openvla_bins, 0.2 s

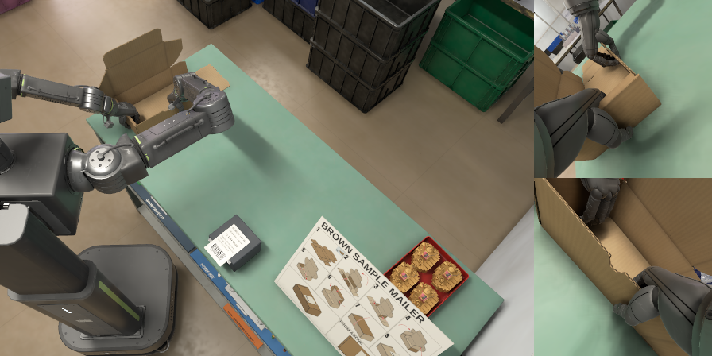R -316 -238 1562, 12 60 79, -72 -49 48, 0, tips 13 33 103, 18 44 104, 4 43 105, -10 40 101, -23 41 92. L -485 -188 1530, -10 53 84, -78 48 -40, 5, tips 14 -32 103, 18 -49 104, 3 -50 104, -10 -50 102, -24 -52 92. Base. Camera 2084, 4 -48 -88

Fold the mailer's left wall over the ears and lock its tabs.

128 128 128 128 128 128 0 128 128 128 128 128 128 128 128 128 128 128 128 128 128 128 128 128 129 128 128 128 0 128 128 128 128 128 128 128 128 128 128 128 128 128 128 128 128 128 128
